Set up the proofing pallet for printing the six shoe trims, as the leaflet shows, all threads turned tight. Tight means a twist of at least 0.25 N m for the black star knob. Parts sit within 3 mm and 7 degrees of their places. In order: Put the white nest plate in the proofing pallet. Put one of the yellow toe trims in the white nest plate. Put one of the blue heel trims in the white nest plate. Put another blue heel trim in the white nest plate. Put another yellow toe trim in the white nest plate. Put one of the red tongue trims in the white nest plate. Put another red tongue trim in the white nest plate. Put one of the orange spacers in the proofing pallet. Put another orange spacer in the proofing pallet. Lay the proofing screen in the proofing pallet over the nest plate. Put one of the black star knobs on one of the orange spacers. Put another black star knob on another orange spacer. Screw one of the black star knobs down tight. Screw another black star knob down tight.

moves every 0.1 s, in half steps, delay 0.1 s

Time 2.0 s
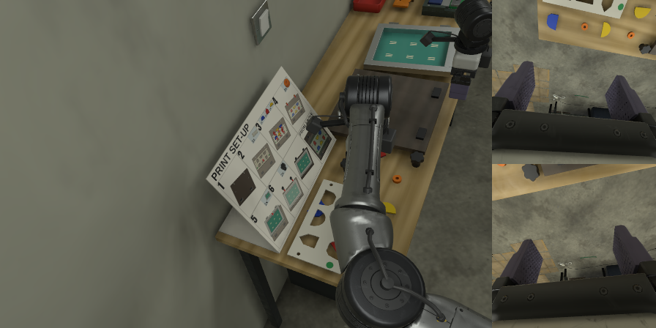C549 R600701463500600500547500588094e681667460 L530678391500600500547500588094e518645311

hold
B504500500
B516500500
B531500500
B546500500
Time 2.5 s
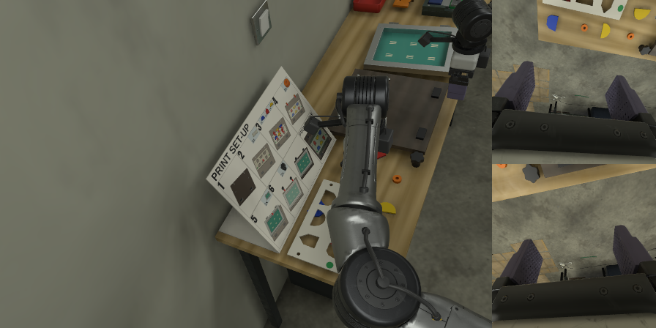C549 R598701465500600500547500588094e679667461 L527679392500600500547500588094e516645312

B556500500
B562500500
B562500500
B557500500
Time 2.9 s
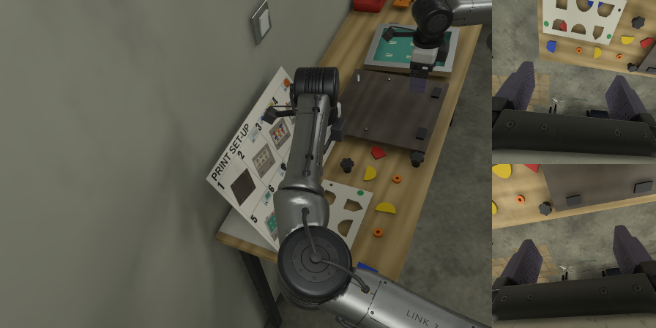C549 R577701476500600500547500588094e660667471 L506678404500600500547500588094e498645322

B547500500
B534500500
B518500500
hold
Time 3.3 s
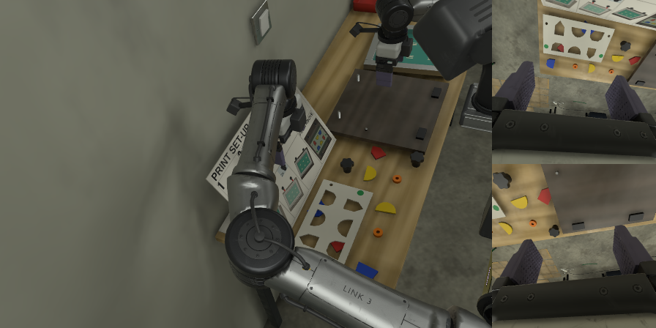C549 R560701485500600500547500588094e643667480 L490678412500600500547500588094e480645332

hold
hold
hold
hold
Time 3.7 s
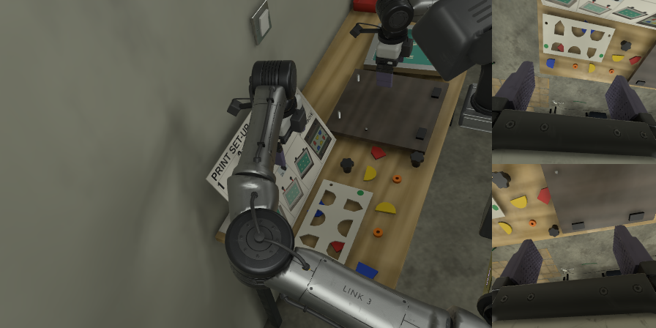C549 R561701484500600500547500588094e642667481 L491678412500600500547500588094e479645332

hold
hold
R491508487500494500472 L496500493
R480518469500488500500 L491500483
